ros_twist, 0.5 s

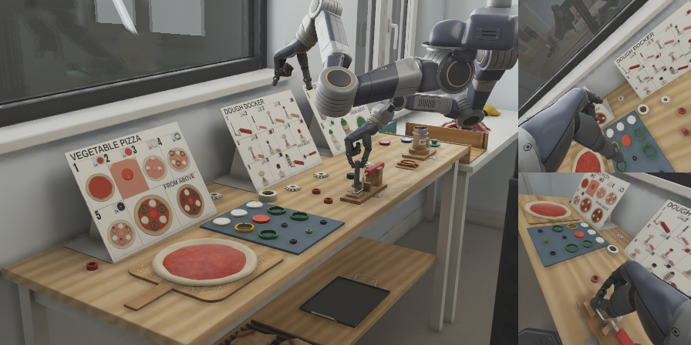R 413 4 117, -19 30 -94, 84 55 0, 3, tips 16 34 124, 16 60 125, 7 44 63, -10 42 56, -22 42 51. L 518 236 394, 0 0 -100, -100 0 0, 71, tips 15 12 123, 15 -104 124, 6 -44 75, -10 -40 66, -22 -39 60. Base. Camera -451 1774 713, 55 -78 -31, -82 -57 0

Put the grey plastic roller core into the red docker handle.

right_twist: {linear: {x: -0.001, y: 0.000, z: -0.033}, angular: {x: 0.00, y: 0.00, z: 0.00}}
right_gripper: {position: 0.000}
right_thumb: {thumb_x: 0.000, thumb_y: 0.000, thumb_z: 0.000}
right_index: {index_x: 0.000, index_y: 0.000, index_z: 0.000}
right_middle: {middle_x: 0.000, middle_y: 0.000, middle_z: 0.000}
right_ring: {ring_x: 0.000, ring_y: 0.000, ring_z: 0.000}
right_little: {little_x: 0.000, little_y: 0.000, little_z: 0.000}
left_twist: {linear: {x: 0.000, y: 0.000, z: 0.000}, angular: {x: 0.00, y: 0.00, z: 0.00}}
left_gripper: {position: 0.071}
left_thumb: {thumb_x: 0.000, thumb_y: 0.000, thumb_z: 0.000}
left_index: {index_x: 0.000, index_y: 0.000, index_z: 0.000}
left_middle: {middle_x: 0.000, middle_y: 0.000, middle_z: 0.000}
left_ring: {ring_x: 0.000, ring_y: 0.000, ring_z: 0.000}
left_little: {little_x: 0.000, little_y: 0.000, little_z: 0.000}
cmd_vel: {linear: {x: 0.000, y: 0.000}, angular: {z: 0.000}}
